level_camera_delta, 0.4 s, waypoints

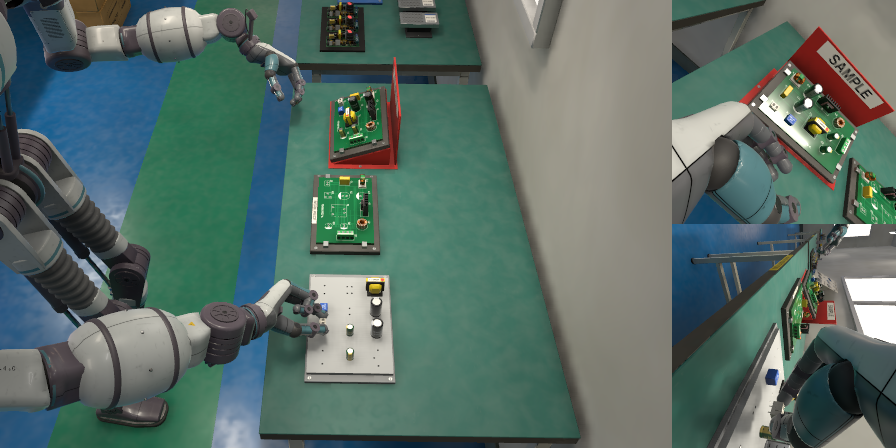R -26 1066 736, 82 57 3, 0 -6 100, 4, tips 21 40 153, 24 73 155, 9 54 84. L -125 1021 1445, 24 41 -88, -79 -44 -42, 30, tips 22 -33 153, 30 -83 154, 6 -83 154. Base. Camera 1122, 1 73 69, 100 -1 0

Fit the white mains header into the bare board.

R501490568500500500496t501508498i501491497m500500495 L500500500500500500501t500501500i500500500m500500500 B500500500
